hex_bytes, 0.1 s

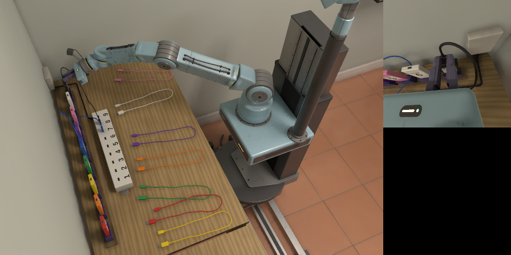R -552 1164 1141, -88 31 -35, -37 0 93, 11. Base. Camera 1303, 0 80 60, 100 0 0

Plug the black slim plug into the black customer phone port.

7E8802808800800800FFF800800800
